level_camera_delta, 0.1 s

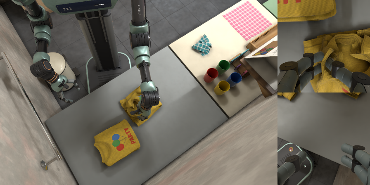R -349 1076 365, 41 88 -24, -50 0 -87, 59, tips 0 -39 145, 12 38 147, -12 38 147. L 18 1141 267, -18 98 -9, -43 1 90, 0, tips 0 11 147, 12 -7 148, -12 -7 148. Base. Camera 1197, 1 94 33, 100 -1 0

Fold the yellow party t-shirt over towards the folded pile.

R500500500500500500501t500500500i500500500m500500500 L501501493499488503499t500485493i500511495m500512494 B500500500
